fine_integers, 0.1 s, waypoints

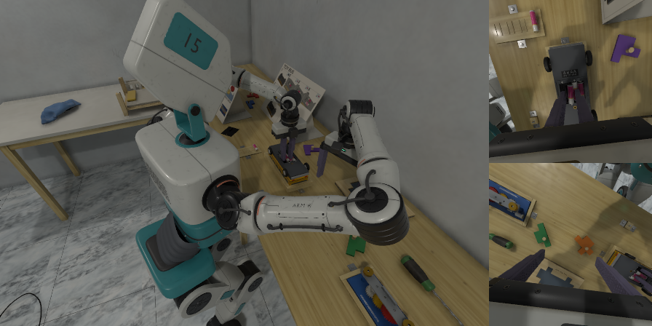R 400 -299 934, 0 0 -100, 0 100 0, 128. L 463 -17 845, 0 0 -100, 95 -33 0, 23. Base. Camera -156 -571 1506, 44 62 -65, 79 -61 -5
39962,-29917,93369,6,31416,5,12800,46254,-1731,84506,25537,18205,1,2255,0,0,0

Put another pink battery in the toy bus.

39940,-29890,93390,5,31415,3,12800,46236,-1729,84594,25640,18231,4,1903,16,9,2
